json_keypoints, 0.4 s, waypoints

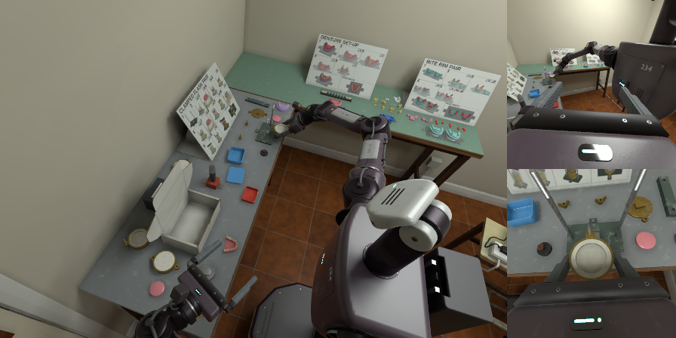R 383 -765 69, 67 1 -74, 1 -100 0, 80. L 364 76 389, -46 -89 -7, -89 46 -2, 110. Base. Camera 305 298 1039, 12 -61 -78, -95 -29 8
{"right": {"points": [303.2, -765.6, 158.0, 382.9, -714.8, 68.9, 383.7, -814.6, 68.5]}, "left": {"points": [418.3, 182.4, 397.7, 305.9, 105.7, 388.2, 421.4, 46.2, 390.2]}, "base": [0.0, 0.0, 0.000]}

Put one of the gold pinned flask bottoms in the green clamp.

{"right": {"points": [362.2, -768.3, 136.9, 443.4, -725.0, 47.7, 441.9, -814.7, 47.9]}, "left": {"points": [418.2, 183.0, 397.6, 305.6, 106.3, 388.1, 421.1, 46.7, 390.4]}}
